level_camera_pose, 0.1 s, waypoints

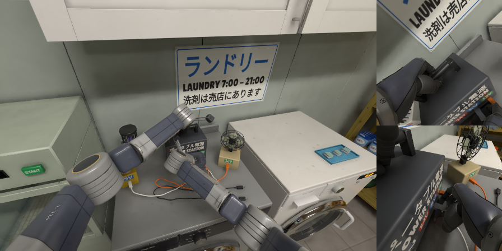R 23 593 551, -19 84 51, 94 1 34, 4, tips 17 33 107, 18 59 109, 6 45 63, -10 43 55, -22 42 51. L -17 469 620, -4 98 19, 7 19 -98, 0, tips 18 -55 119, 15 -61 126, 4 -46 123, -12 -48 122, -29 -57 109. Base. Camera 1463, 0 57 82, 100 0 0
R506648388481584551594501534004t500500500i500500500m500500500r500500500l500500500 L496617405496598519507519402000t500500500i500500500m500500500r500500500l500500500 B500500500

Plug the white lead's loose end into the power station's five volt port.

R505648389480584551594501535000t502518490i505481488m500500501 L498623403496599516507516401000t501482489i504524491m501505497r501505498l502501499 B500501500
